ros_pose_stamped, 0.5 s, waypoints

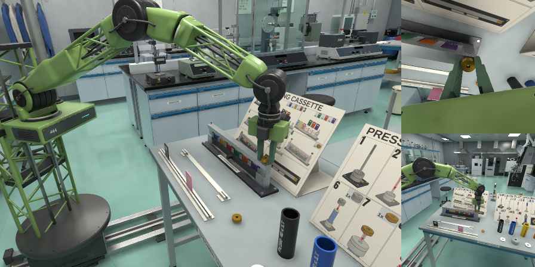R 1105 -122 107, 0 0 -100, 94 -35 0, 26. Base. Camera 1137 -853 519, -29 87 -40, 95 30 -4
pose: {position: {x: 1.1046, y: -0.1221, z: 0.1072}, orientation: {x: -0.822, y: -0.569, z: 0.002, w: 0.001}}
gripper: {position: 0.0263}
base: {forward: 0.0000, left: 0.0000, turn_left: 0.000}

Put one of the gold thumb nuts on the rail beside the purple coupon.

pose: {position: {x: 1.1054, y: -0.1235, z: 0.1071}, orientation: {x: -0.978, y: -0.209, z: 0.000, w: -0.001}}
gripper: {position: 0.0000}
base: {forward: -0.0001, left: 0.0000, turn_left: 0.000}
